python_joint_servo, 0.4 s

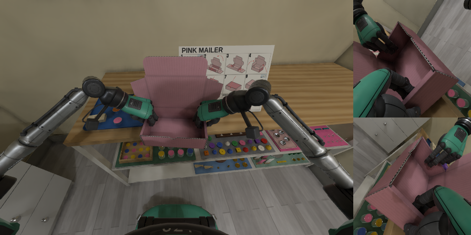R joints 34 44 -27 125 69 -80 -39, 430 -108 65, 25 -4 -97, 10 100 -1, 4, tips 15 39 124, 23 58 124, 5 59 125, -10 43 56, -22 42 51. L joints 41 49 -33 118 82 -75 -54, 444 119 64, 27 -3 -96, 10 100 -1, 4, tips 15 -38 124, 23 -58 124, 7 -57 125, -10 -43 55, -22 -42 50. Torso joints 241. Base. Head 0 41. Camera 139 2 440, 66 0 -75, 0 -100 0
right.servo_j([0.585, 0.768, -0.476, 2.174, 1.203, -1.392, -0.688])
right.gripper.move(0.004)
right.move_thumb(0.015, 0.039, 0.124)
right.move_index(0.023, 0.058, 0.124)
right.move_middle(0.005, 0.059, 0.125)
right.move_ring(-0.010, 0.043, 0.056)
right.move_little(-0.022, 0.042, 0.051)
left.servo_j([0.709, 0.859, -0.580, 2.056, 1.431, -1.316, -0.946])
left.gripper.move(0.004)
left.move_thumb(0.015, -0.038, 0.124)
left.move_index(0.023, -0.058, 0.124)
left.move_middle(0.007, -0.057, 0.125)
left.move_ring(-0.010, -0.043, 0.055)
left.move_little(-0.022, -0.042, 0.050)
torso.move(0.241)
base.move(0.000, 0.000, 0.000)
head.move(0.001, 0.719)

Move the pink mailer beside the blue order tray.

right.servo_j([0.583, 0.770, -0.474, 2.174, 1.204, -1.390, -0.689])
right.gripper.move(0.000)
right.move_thumb(0.017, 0.059, 0.115)
right.move_index(0.022, 0.052, 0.122)
right.move_middle(0.005, 0.048, 0.121)
right.move_ring(-0.010, 0.043, 0.055)
right.move_little(-0.021, 0.041, 0.052)
left.servo_j([0.711, 0.857, -0.582, 2.056, 1.427, -1.318, -0.943])
left.gripper.move(0.000)
left.move_thumb(0.016, -0.057, 0.116)
left.move_index(0.022, -0.052, 0.122)
left.move_middle(0.005, -0.046, 0.120)
left.move_little(-0.021, -0.041, 0.051)
base.move(0.000, 0.011, -0.004)
head.move(-0.002, 0.719)
